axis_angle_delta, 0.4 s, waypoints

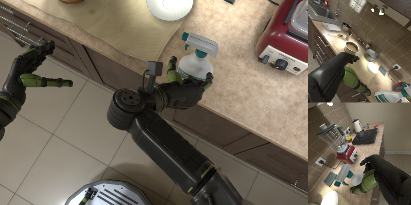R 614 -45 257, 82 19 -54, 12 -98 -16, 54, tips 15 -1 125, 15 94 126, 6 44 74, -10 40 66, -22 39 59. L 468 239 271, 75 -53 -38, -54 -83 10, 96, tips 15 12 123, 21 -106 124, 4 -106 125, -13 -107 122, -28 -104 102. Camera 343 -96 933, 22 13 -97, 48 -88 -1

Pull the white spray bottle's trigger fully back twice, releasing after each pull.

right position: 0.8 0.3 -0.5; rotation: -0.39 0.88 -0.27 0.5; thumb: 0.0 0.0 0.0; index: 0.1 0.0 0.0; middle: 0.0 0.0 0.0; ring: 0.0 0.1 0.0; little: 0.1 0.0 0.0
left position: -0.1 -0.1 0.1; rotation: 0.56 -0.73 -0.40 0.2
